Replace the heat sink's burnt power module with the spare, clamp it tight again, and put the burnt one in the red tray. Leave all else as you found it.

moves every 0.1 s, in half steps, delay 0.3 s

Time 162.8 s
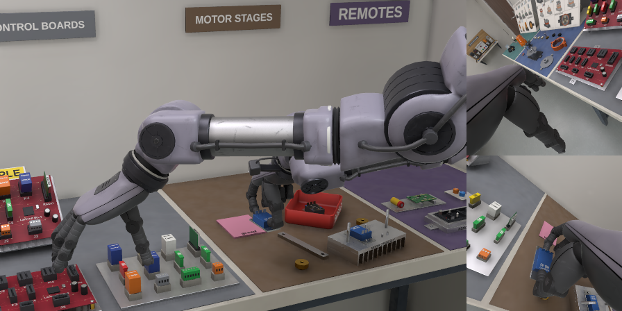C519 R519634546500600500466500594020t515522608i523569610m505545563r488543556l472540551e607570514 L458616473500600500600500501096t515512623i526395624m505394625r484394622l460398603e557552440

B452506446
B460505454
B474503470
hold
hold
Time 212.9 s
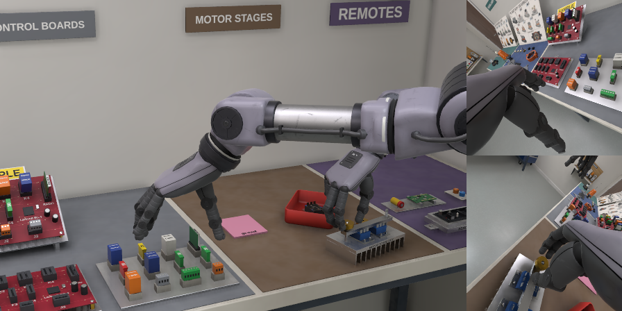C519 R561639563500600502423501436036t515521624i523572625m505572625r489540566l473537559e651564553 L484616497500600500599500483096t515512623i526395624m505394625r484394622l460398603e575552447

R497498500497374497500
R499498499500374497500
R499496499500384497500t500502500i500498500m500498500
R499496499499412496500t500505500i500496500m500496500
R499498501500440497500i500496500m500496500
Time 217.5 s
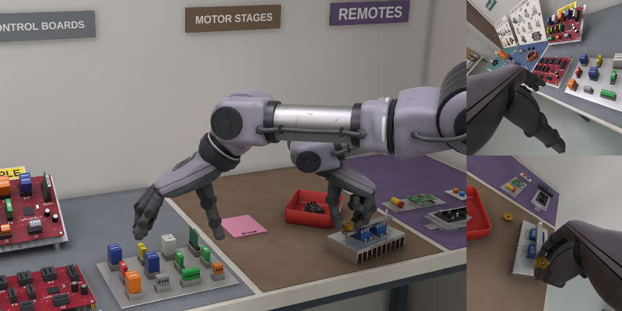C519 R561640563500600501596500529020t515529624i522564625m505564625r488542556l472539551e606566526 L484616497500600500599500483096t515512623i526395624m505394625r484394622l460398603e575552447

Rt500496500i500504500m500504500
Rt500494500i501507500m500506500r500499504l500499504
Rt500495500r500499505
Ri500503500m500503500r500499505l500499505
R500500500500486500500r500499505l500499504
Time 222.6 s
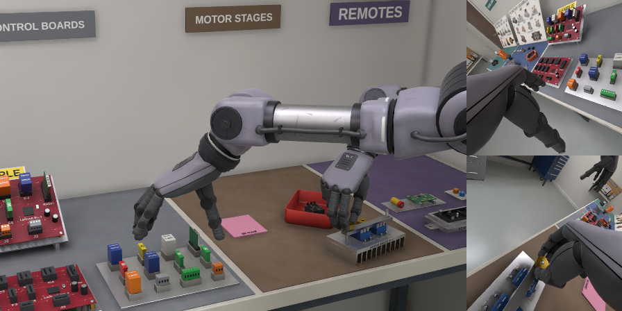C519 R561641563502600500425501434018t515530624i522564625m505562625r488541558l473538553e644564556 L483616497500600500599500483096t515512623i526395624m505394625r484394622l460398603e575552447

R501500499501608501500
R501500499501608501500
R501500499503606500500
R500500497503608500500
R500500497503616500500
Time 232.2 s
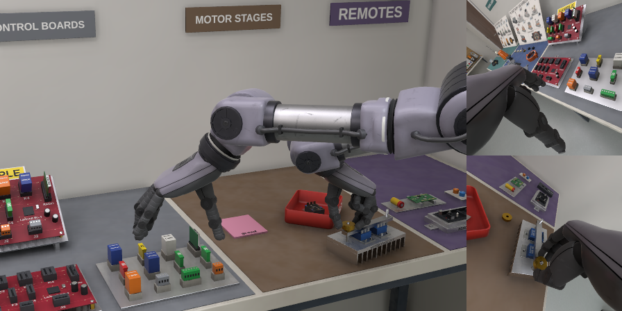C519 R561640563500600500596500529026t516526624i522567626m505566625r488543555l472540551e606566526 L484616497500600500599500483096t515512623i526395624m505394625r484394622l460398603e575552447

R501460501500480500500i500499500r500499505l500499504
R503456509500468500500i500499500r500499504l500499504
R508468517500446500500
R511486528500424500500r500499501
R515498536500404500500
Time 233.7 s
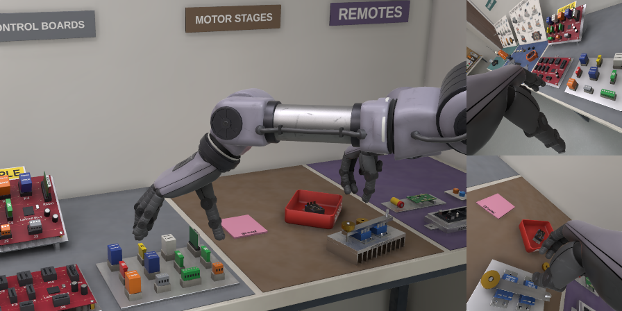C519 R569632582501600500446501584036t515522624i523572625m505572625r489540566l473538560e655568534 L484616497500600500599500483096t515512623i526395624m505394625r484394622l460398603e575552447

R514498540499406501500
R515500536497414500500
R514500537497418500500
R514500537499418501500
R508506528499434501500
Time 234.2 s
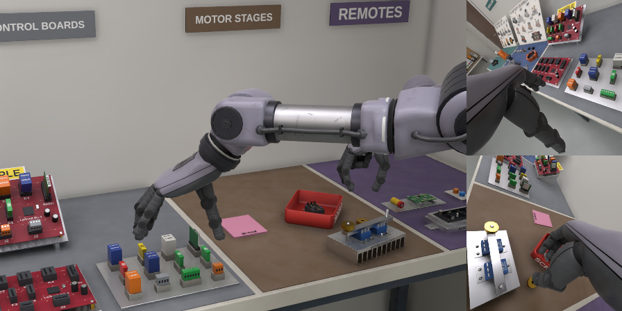C519 R573632593501600501400501509036t515522624i523572625m505572625r489540566l473538560e668553565 L484616497500600500599500483096t515512623i526395624m505394625r484394622l460398603e575552447

R504518521497452500500
R503548511497476500500
R500576506497490500500
R501580499
R499558499
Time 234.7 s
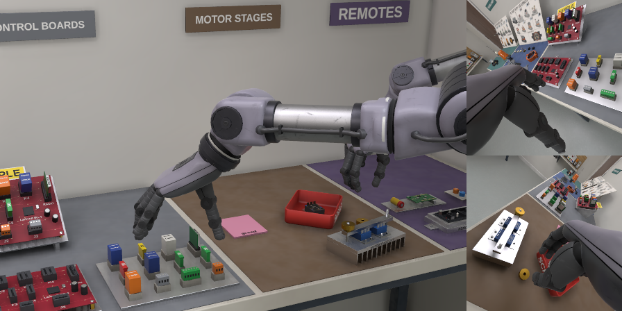C519 R575634600500600501411501454036t515522624i523572625m505572625r489540566l473538560e659544582 L484616497500600500599500483096t515512623i526395624m505394625r484394622l460398603e575552447

R501532501
hold
R500502500
hold
hold
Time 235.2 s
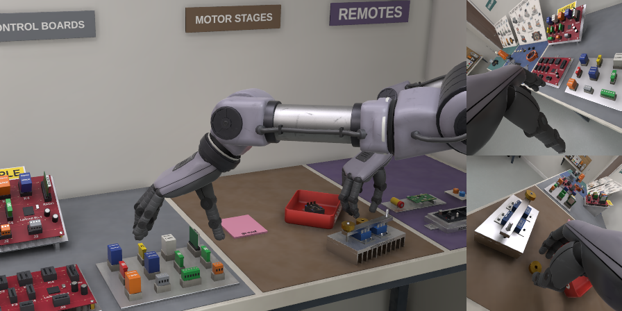C519 R575649600500600499412500452036t515522624i523572625m505572625r489540566l473538560e647553575 L484616497500600500599500483096t515512623i526395624m505394625r484394622l460398603e575552447

R500510500
R503522500501500501500m500499500
R501528501t500503500i500496500m500496500
R501528501t500504500m500495500
R500518500i500496500m500495500
Rt500503500i500496500m500495500
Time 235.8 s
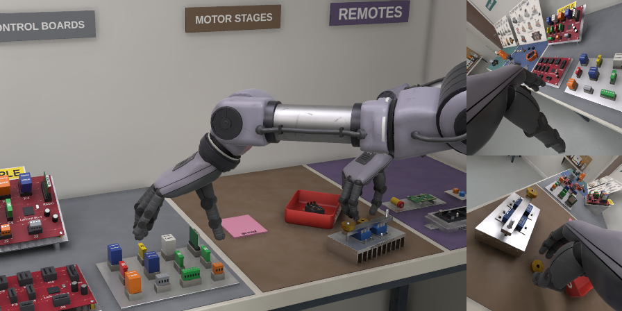C519 R576651600500600500412500452036t515522624i523572625m505572625r489540566l473538560e646554574 L484616497500600500599500483096t515512623i526395624m505394625r484394622l460398603e575552447

Rt500503500i500496500m500495500
Ri500496500m500495500
Rt500503500i500496500m500495500
Rt500499500i500496500m500500499
Rt500499500i500496500m500501499
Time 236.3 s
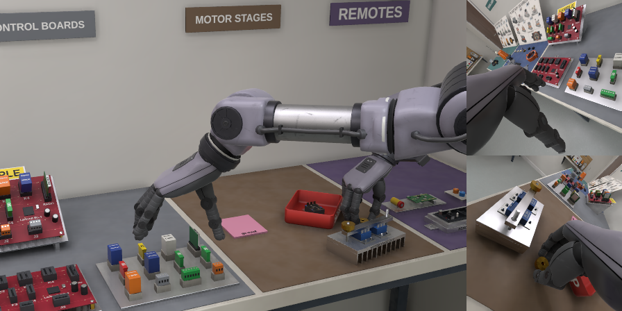C519 R576655600500600500412500452024t515526624i522566625m505564625r489540566l473538560e642555572 L484616497500600500599500483096t515512623i526395624m505394625r484394622l460398603e575552447

Rt500506499i500499500m500496499
Rt501513497i500497498m500493498r500500497l500500498
Rt501511498i500498499m500495499
Rt501511498i500496499m500494498r500500497l500500497
R500486500t501513497i500495499m500492497r500500497
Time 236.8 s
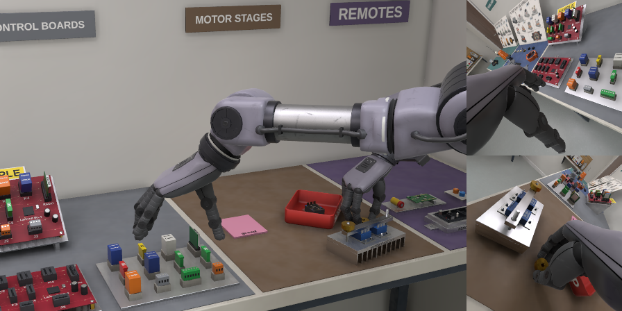C519 R576655600500600500412500452021t515525624i522562626m505562625r489540566l473538560e642555572 L484616497500600500599500483096t515512623i526395624m505394625r484394622l460398603e575552447

R500468500l500500498
R500436503r500500497l500500498
R499408501r500501497l500500498
R500404500500496500500l500501498
R503426494500490500500t501515496i500494498m500491496r500501498l500501498
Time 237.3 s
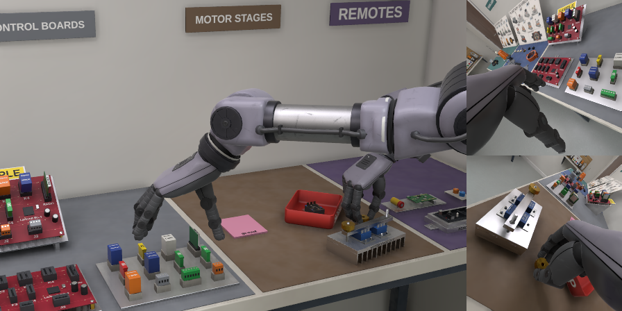C519 R576652600500600500412500452019t515528624i522562625m505562626r489540561l473538556e645554574 L484616497500600500599500483096t515512623i526395624m505394625r484394622l460398603e575552447

R506456483499470501500t501517495i499493498m500490496r500501498l500501498
R510480473499444499500t501518495l500501498
R514498463499418499500r500501499
R516508456499402499500r500501499l500501499
R520510452497390500500
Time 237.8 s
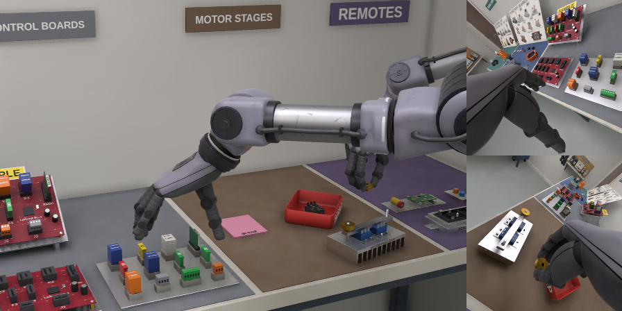C519 R576634599500600501415500448019t515528624i522561625m505562625r488541557l473539553e657543583 L484616497500600500599500483096t515512623i526395624m505394625r484394622l460398603e575552447

R520510452497388500500
R520510452499388499500
R519508456501396499500m500489495
R513506465500420497500
R509504477499446499500
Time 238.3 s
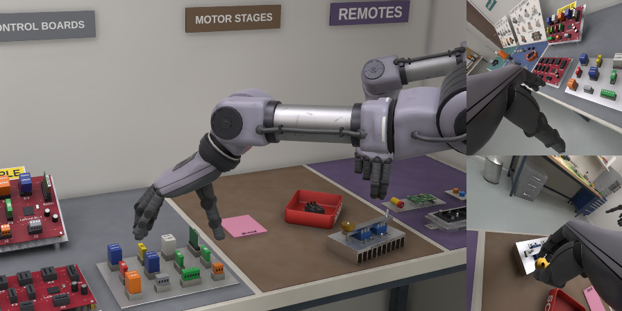C519 R581634588499600500487500401018t515528624i522561625m505562626r488543556l472540551e644551577 L484616497500600500599500483096t515512623i526395624m505394625r484394622l460398603e575552447

R503502489499472499500
Rt501512496i500495498m500491496
R499500499501498499500t501511497
Ri500496499
Rm500492497
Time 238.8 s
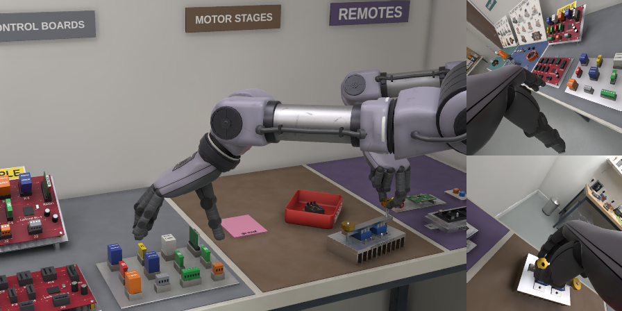C519 R584635581499600500547500412018t515528624i522561625m505562625r488543555l472540551e636560566 L484616497500600500599500483096t515512623i526395624m505394625r484394622l460398603e575552447

hold
R501502499
R504504499
R504506499
R501508501
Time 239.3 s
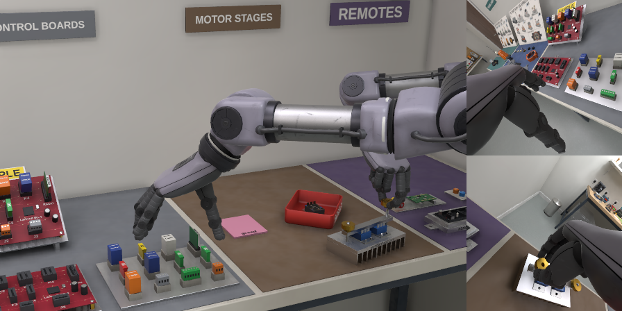C519 R584635581500600500548500412019t515528624i522562625m505561625r488543555l472540551e635560566 L484616497500600500599500483096t515512623i526395624m505394625r484394622l460398603e575552447

R499510501
R500510500
R500510500
R500510500
R500510500
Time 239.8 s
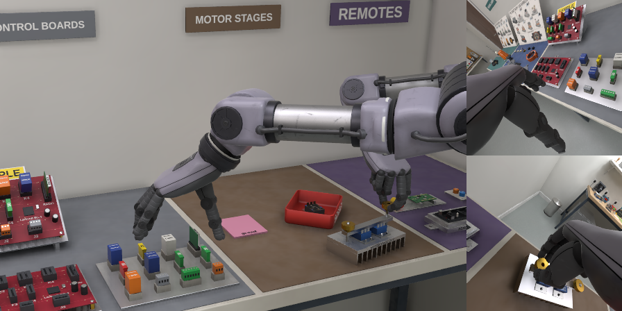C519 R585637581500600500548500412019t515528624i522562625m505561625r488543555l472540551e635560565 L484616497500600500599500483096t515512623i526395624m505394625r484394622l460398603e575552447

R500510500
R500508500
hold
R500500500t500513496
Rt500514496i500496498m500491496
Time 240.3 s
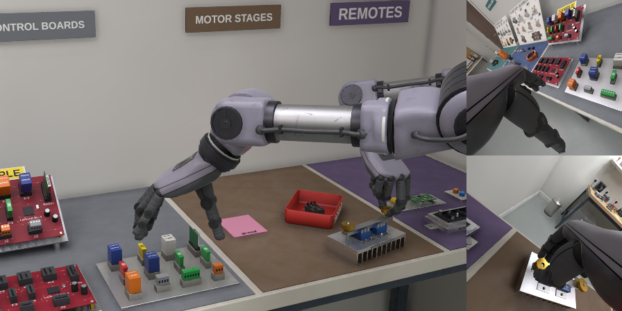C519 R585640581500600500548500412019t515527624i522561625m505561625r488543555l472540551e633561564 L484616497500600500599500483096t515512623i526395624m505394625r484394622l460398603e575552447

hold
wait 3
R501500499500518500500t500512497i500497500m500492497
R501500499500542500500
R501500499500574500500
R500502497499600501500t501513497i500496499m500491496
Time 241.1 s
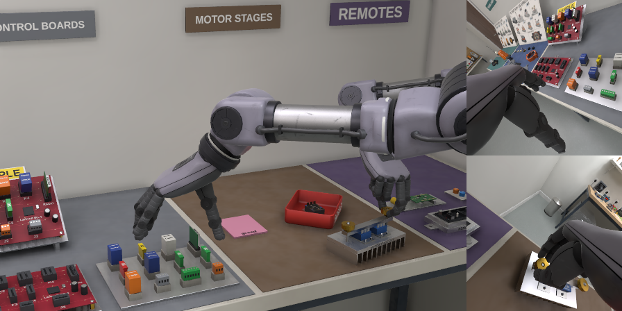C519 R585640581500600500547500412019t515528624i522561624m505561625r488543555l472540551e633561564 L484616497500600500599500483096t515512623i526395624m505394625r484394622l460398603e575552447

R500502497499618501500t502516496
R500500497499620501500t502517495i500495498m500490495
R499500499499620501500t502518495i500494498m500489495
R499502499499618501500
R499502499500612503500i500495498
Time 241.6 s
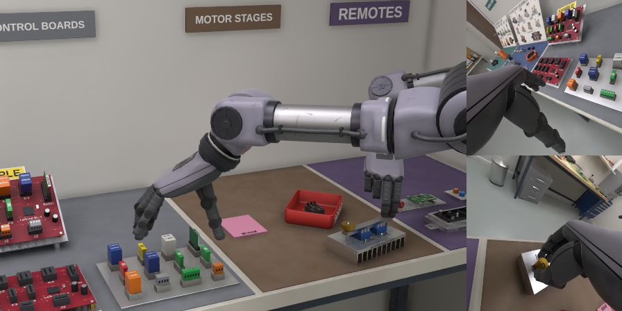C519 R584640580500600500471501404019t514528624i522561625m505561625r488543555l472540551e649554572 L484616497500600500599500483096t515512623i526395624m505394625r484394622l460398603e575552447

R499500499501604501500
R499500499501596501500
R499500499501592501500
R500500500503588503500
R500500500503588503500
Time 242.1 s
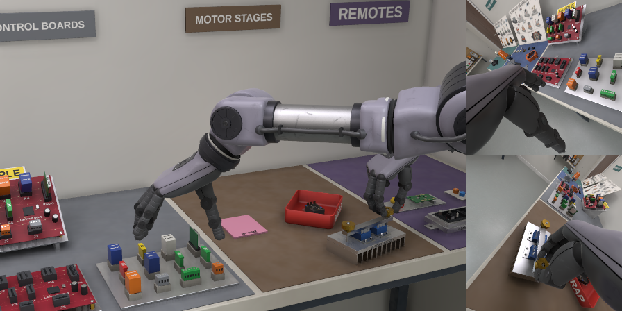C519 R584640580501600500405501470018t514528624i522561625m505562625r488543555l472540551e670549570 L483616497500600500599500483096t515512623i526395624m505394625r484394622l460398603e575552447

R500502500501590501500
R497502500503596500500
R499502501501608499500
R499500501503614500500
R500500503503620500500
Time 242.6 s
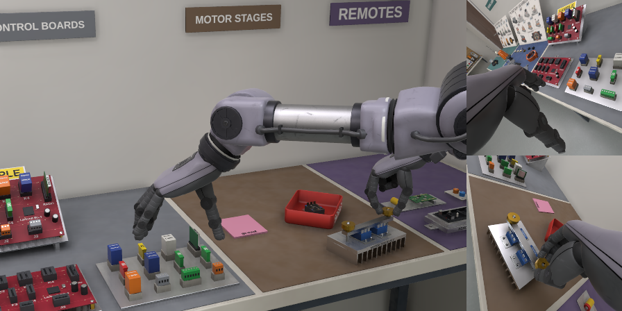C519 R584640580500600499411500546018t515528624i522561625m505562625r488543555l472540551e676557548 L484616497500600500599500483096t515512623i526395624m505394625r484394622l460398603e575552447

R500500503503622500500
R500500503501620499500
R501500501500622497500
R501500501500620497500
R500500500500622497500
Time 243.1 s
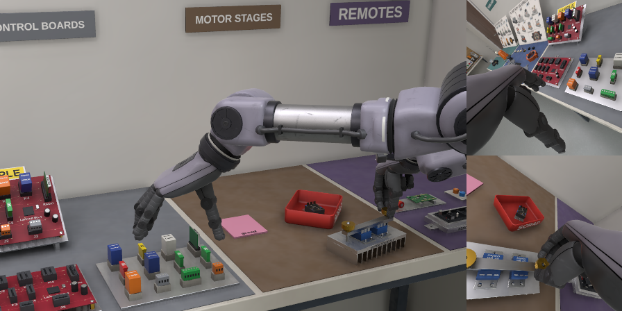C519 R583640581499600500493500600018t515528624i522561624m505562625r488543555l472540551e662566531 L484616497500600500599500483096t515512623i526395624m505394625r484394622l460398603e575552447

R501500499500620497500
R501500499500610497500
R501500499500588497500
R501500499499558499500t502511497i500496499m500492497
R499498499499528499500t500503500i500499500m500498500
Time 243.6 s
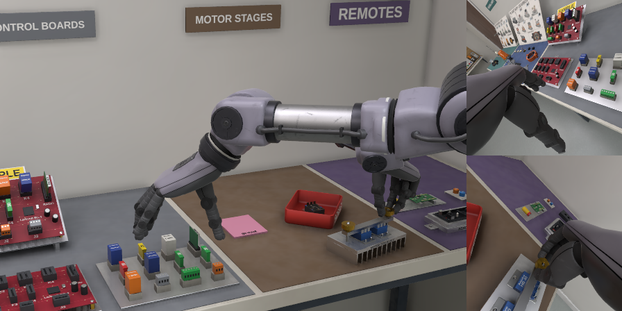C519 R584640581499600500583500557018t515528624i522561624m505562625r488543555l472540551e637570533 L484616497500600500599500483096t515512623i526395624m505394625r484394622l460398603e575552447

R499496499499510499500t500499500i500501500m500501500
hold
Rt500499499i500500499m500500499
Rt500499500i500501500m500500499
Rt500496500i500503500m500503500
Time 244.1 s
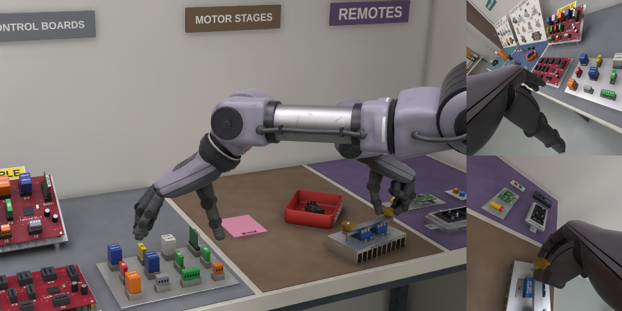C519 R584640581500600500597500524022t515527624i522563625m505564626r488543555l472540551e628569539 L484616497500600500599500483096t515512623i526395624m505394625r484394622l460398603e575552447

Rt500494500i501508500m500509500r500499504l500499503
Rt500496500i501507500r500499505l500499504
Rm500504500r500499506l500499504
R500500500500488500500i500502501r500499505l500499504
R500500500500468500500r500499505l500499504
R501500499500436500500l500499503
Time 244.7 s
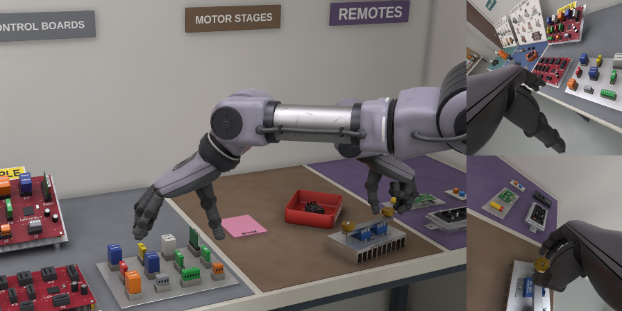C519 R584640581500600500597500524035t515521624i523571625m505572625r488542560l473539554e628569539 L484616497500600500599500483096t515512623i526395624m505394625r484394622l460398603e575552447

R500498497500406500500
R500496497500382500500
R501496499501376501500
R501496499500374503500
R503498497500372503500
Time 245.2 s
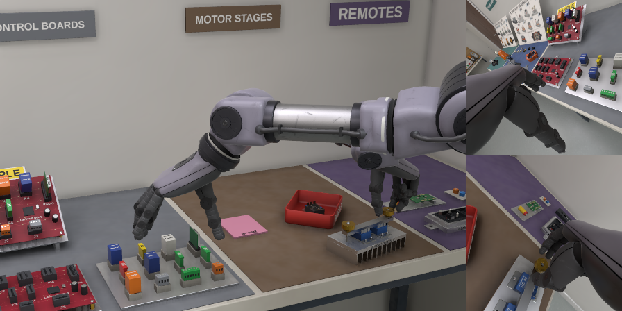C519 R584639581501600500573500569036t515521624i523572626m505572625r489540565l473538559e636570534 L483616497500600500599500483096t515512623i526395624m505394625r484394622l460398603e575552447

R501498499501372501500
R501500499501372501500
R500498500499376501500
R501498499499378501500
R501498501497386503500
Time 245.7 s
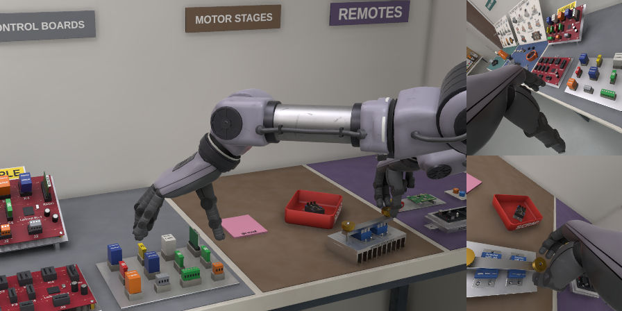C519 R584639581501600500472500596036t515521624i523572626m505572625r489540565l473538559e662566531 L484616497500600500599500483096t515512623i526395624m505394625r484394622l460398603e575552447

R500498500499396504500
R500498503499406504500
R500500500499410501500
R501500501499410499500
R499498501499410499500
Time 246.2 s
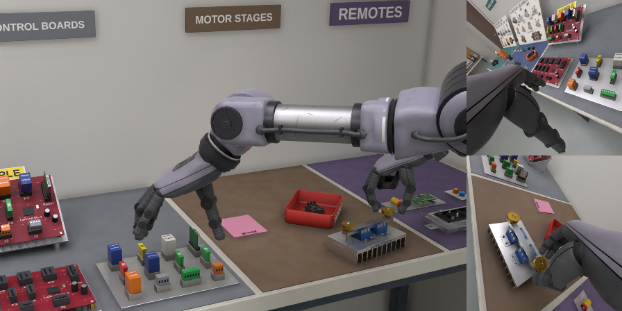C519 R584639580501600500407501536036t515521624i523572626m505572625r489540565l473538559e677556549 L484616497500600500599500483096t515512623i526395624m505394625r484394622l460398603e575552447

R500498500497404500500
R497496500497396500500
R499496501497390500500
R497496500496380499500
R497498500496376499500
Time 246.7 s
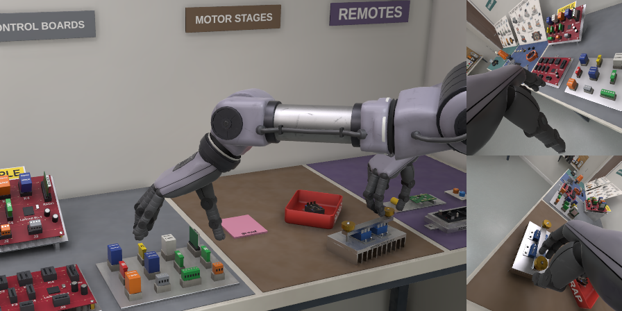C519 R585639581500600501413501450036t515521624i523572626m505572625r489540565l473538559e671548571 L484616497500600500599500483096t515512623i526395624m505394625r484394622l460398603e575552447

R497498500499374499500
R500498500499374499500
R500498500500374497500
R497498500499386496500t500503500i500496500m500497500
R496498499500414494500t500505500i499494500m500495500
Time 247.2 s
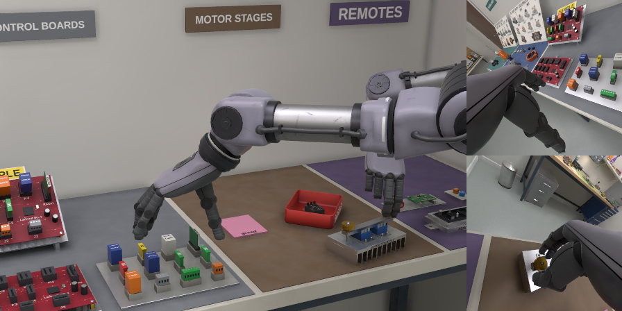C519 R585639581498600501501501400036t515521624i523572626m505572625r489540565l473538559e648554573 L484616497500600500599500483096t515512623i526395624m505394625r484394622l460398603e575552447

R499500499501446496500i499494500m500495500
R500506500501472499500t500504500i499494500m500495500
R501508501t500503500i499494500m500495500
Rt500504500i499493499m500495500
Rt500504500i500499499m500499500
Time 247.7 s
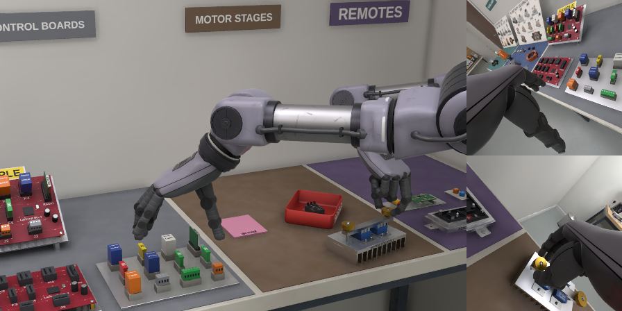C519 R584639581500600500570500429026t515526624i522566626m505567625r489540565l473538559e629563560 L483616497500600500599500483096t515512623i526395624m505394625r484394622l460398603e575552447

Rt500502500i500496499m500498499
Rt501509498i499492498m500495498r500500499l500500499
R499502499500510500500t502515495i499488497m500491496r500500497l500500497
R497500500500530500500t502517494i499488496m500491496
R499500501500560500500r500500497l500500498
R500500500500592500500r500500497l500500498
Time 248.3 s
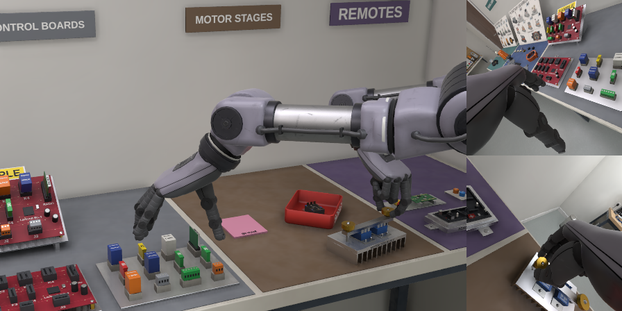C519 R585640581500600500571500429019t515529624i522563626m505564625r489541565l473538558e628563559 L484616497500600500599500483096t515512623i526395624m505394625r484394622l460398603e575552447

R499500499500614500500l500500498
R499500499500624500500r500500497l500500498
R499500499499628501500
R499500499500628503500i499490497r500501497l500501498
R499500499500622503500
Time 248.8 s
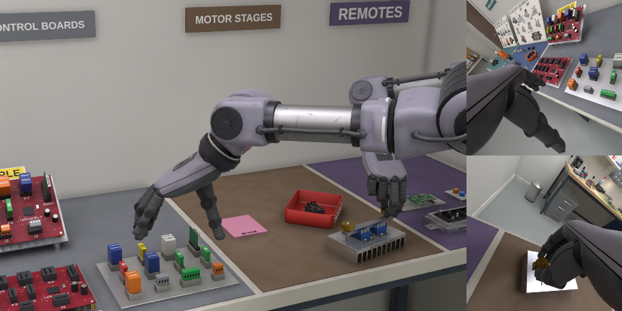C519 R584640581501600501508501400018t514529624i522562625m505563625r489541560l473538554e639558568 L484616497500600500599500483096t515512623i526395624m505394625r484394622l460398603e575552447

R499500499500616503500
R500500500500608503500r500501499l500501499
R500500500500600503500
R500500500501594501500
R500500500501590501500
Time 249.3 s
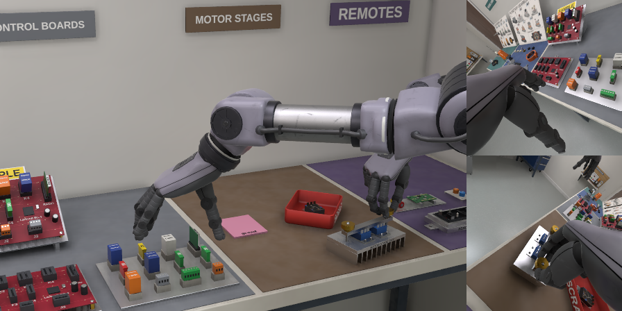C519 R584640580501600500417501445018t514529624i522562626m505563625r488542557l473539552e664549574 L484616497500600500599500483096t515512623i526395624m505394625r484394622l460398603e575552447

R499500499501590501500
R500500500501590501500
R499500499503594500500
R500502500503602500500
R499502501503610500500
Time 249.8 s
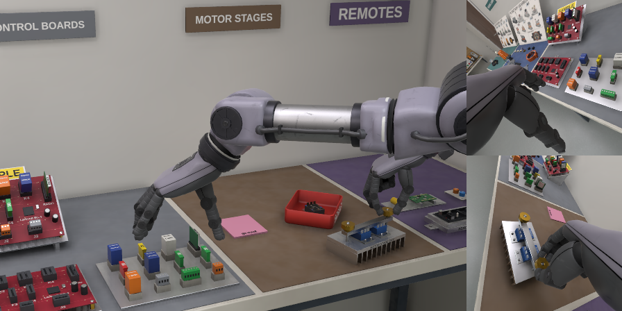C519 R584640580500600499402501522018t514529624i522562626m505563625r488542556l472540552e676554556 L484616497500600500599500483096t515512623i526395624m505394625r484394622l460398603e575552447

R499500501503620500500
R499500501501626499500
R499500501501628499500
R499500501501626499500
R500500500500628497500
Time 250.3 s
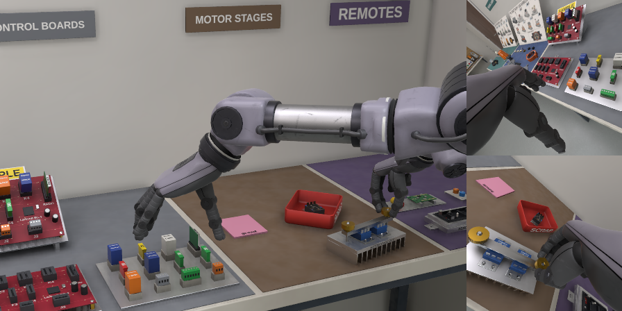C519 R583640581499600499461500592018t514529624i522561626m505563625r488542556l472540552e669563536 L484616497500600500599500483096t515512623i526395624m505394625r484394622l460398603e575552447

R500500500500626497500t505517495r500501500l500501499
R500500500500626497500
R499500499500618497500
R499500499500596497500
R499498499499566499500t502512497i499493498m500495498
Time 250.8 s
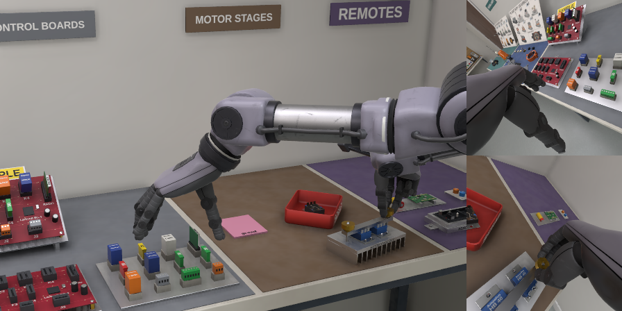C519 R584640581499600500565501576018t514529624i522561625m505563625r488543556l472540551e643570531 L484616497500600500599500483096t515512623i526395624m505394625r484394622l460398603e575552447

R499496499499534499500t500503499i500498499m500498499
R499496499499514499500t500499500i500501500m500501500
hold
Rt500499500
Rt500499500i500500499m500500499
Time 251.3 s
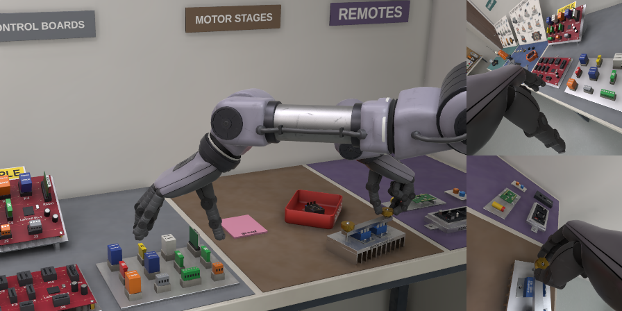C519 R584640581500600501597500524020t515528624i522563626m505564625r488543556l472540551e628569539 L484616497500600500599500483096t515512623i526395624m505394625r484394622l460398603e575552447

Rt500497500i500503500m500503500
Rt500493500i501509499m500507500r500498503l500499503
Rt500495501i501509500r500499505l500499504
Ri500505500r500499505l500499504
R500500500500494500500r500499505l500499504
R500500500500474500500r500499504l500499504
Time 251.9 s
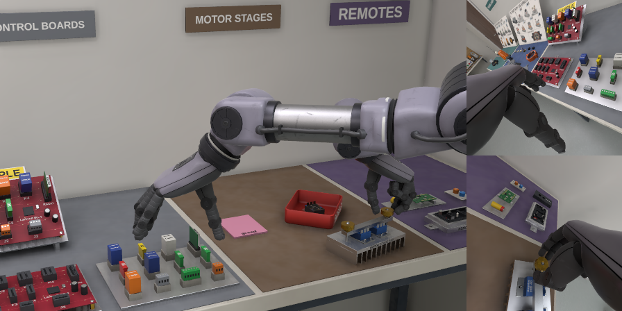C519 R584640581500600501597500524032t515523624i523570625m505570625r488542558l472540552e628569539 L484616497500600500599500483096t515512623i526395624m505394625r484394622l460398603e575552447

R500500500500448500500r500499504l500499504
R500498497497414500500
R500498497499390499500l500499501
R501496499500376500500
R501496499501374501500
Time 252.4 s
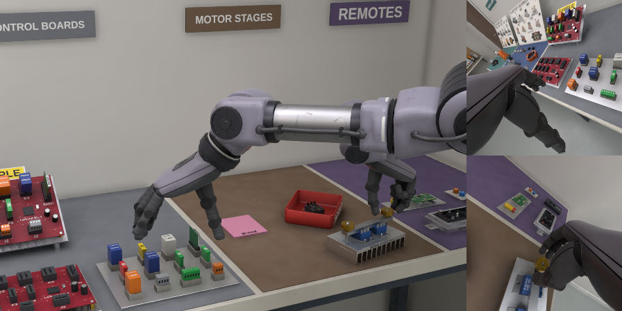C519 R583640581500600500588500547036t515521625i523573625m505572625r489540565l473538559e631570537 L483616497500600500599500483096t515512623i526395624m505394625r484394622l460398603e575552447

R501496499501372501500
R501500499500374503500
R501500499500374503500
R501498499500374503500
R501498499499380501500
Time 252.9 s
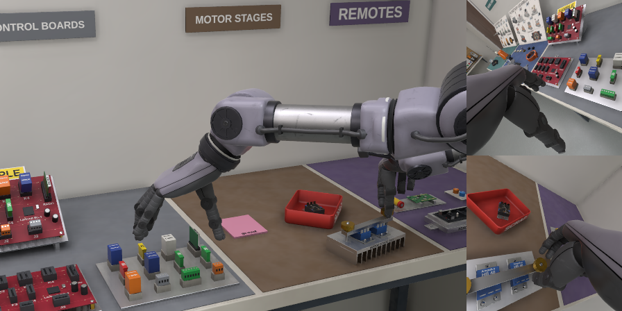C519 R583639581501600500500500600036t515522625i523572625m505572625r489540566l473537559e655569529 L484616497500600500599500483096t515512623i526395624m505394625r484394622l460398603e575552447

R500498500499384501500
R500498503500396503500
R500498503499406504500
R500498500499410501500
R501498501497408500500
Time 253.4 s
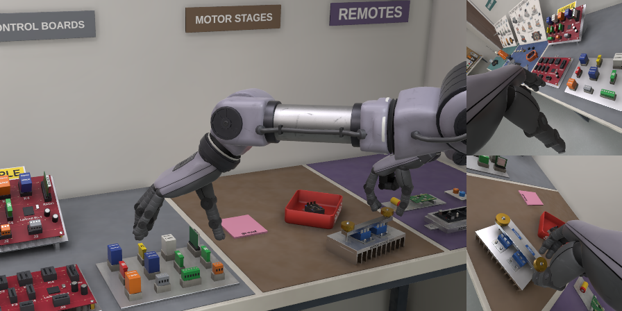C519 R584639580502600501413501548036t515522625i523572625m505572625r489540566l473537559e675559544 L484616497500600500599500483096t515512623i526395624m505394625r484394622l460398603e575552447

R500500500497410500500
R499498501497406500500
R497498500497400500500
R499496501497392500500
R499496501497384500500
